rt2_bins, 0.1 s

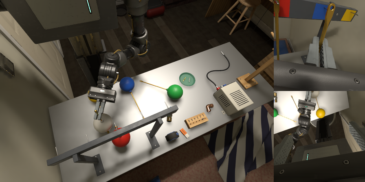R 383 -52 773, 0 0 -100, 0 -100 0, 110. L 460 -6 307, 89 -43 -17, -42 -90 9, 5. Camera 677 86 915, -42 15 -90, 29 96 2

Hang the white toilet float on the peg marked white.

0 128 128 128 128 128 128 0 124 145 127 129 131 128 255
